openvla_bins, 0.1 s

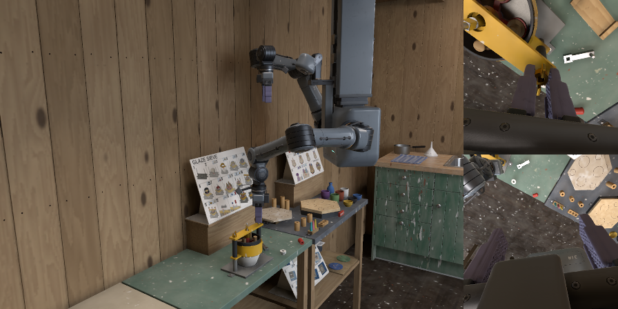R 162 -256 1800, 2 98 18, -4 -18 98, 94. L 119 284 1709, 2 98 19, 11 -19 98, 17. Base. Camera 774, -2 -98 -18

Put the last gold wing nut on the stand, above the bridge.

128 128 128 128 128 128 255 128 130 128 128 128 128 0 128 128 128
